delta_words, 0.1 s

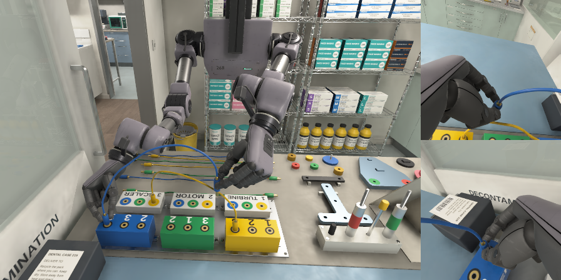R -257 451 431, 29 70 -66, -96 16 -25, 0, tips 13 35 124, 21 55 126, 5 45 63, -12 43 56, -28 40 51. L 25 316 394, -70 71 -9, -24 -13 96, 1, tips 13 -35 125, 21 -56 126, 5 -45 62, -12 -43 56, -28 -40 51. Base. Camera 537, 0 48 88, 100 -1 0

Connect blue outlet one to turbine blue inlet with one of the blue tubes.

R down 3 away 1 tipaway 1t500501500i500499500m500500500r500500500l500500500 L right 1 down 1 away 1 tipaway 0 close 1t504488497i499511496m500500500r500501500l500500500 B500500500
